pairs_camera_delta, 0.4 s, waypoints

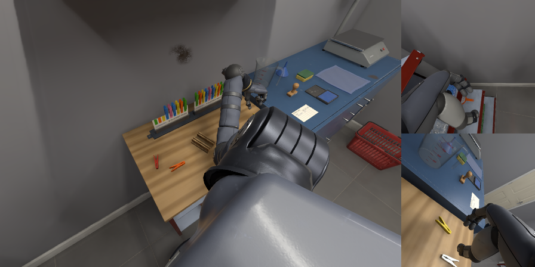R 255 -138 790, 22 72 66, 88 -43 18, 37, tips 15 21 125, 23 73 125, 6 73 125, -10 40 66, -21 39 60. L -610 365 288, 0 62 79, 93 28 -22, 36, tips 15 -21 124, 24 -72 125, 6 -73 125, -10 -40 66, -21 -39 60. Base. Head -58 52. Camera 664, 0 -62 -79

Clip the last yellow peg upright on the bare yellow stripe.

R: position x=+47 y=+18 z=+81 rotation rx=+6.3 ry=-0.5 rz=+15.2 grip=+1 thumb thumb_x=+0 thumb_y=+0 thumb_z=+0 index index_x=+0 index_y=+0 index_z=+0 middle middle_x=+0 middle_y=+0 middle_z=+0 ring ring_x=+0 ring_y=+0 ring_z=+0 little little_x=+0 little_y=+0 little_z=+0 | L: position x=+0 y=+0 z=+0 grip=-1 thumb thumb_x=+0 thumb_y=+1 thumb_z=+0 index index_x=+0 index_y=+0 index_z=+0 middle middle_x=+0 middle_y=+0 middle_z=+0 ring ring_x=+0 ring_y=+0 ring_z=+0 little little_x=+0 little_y=+0 little_z=+0 | base forward=+0 left=+0 turn_left=+0.0
